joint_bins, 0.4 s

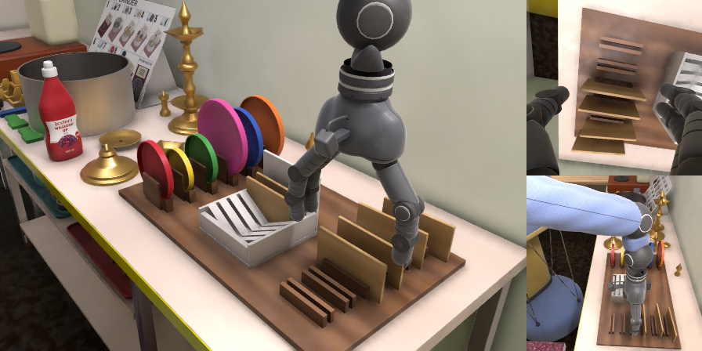R joints 114 27 -125 100 -63 17 34, 789 -147 110, -1 0 -100, -59 81 1, 129, tips 0 -77 177, 15 75 178, -15 75 178. Torso joints 557. Camera 580 -655 471, 16 87 -47, 98 -18 0

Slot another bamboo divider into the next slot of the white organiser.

127 128 128 128 128 128 128 216 128 128 128 128 128 128 128 128 128 128
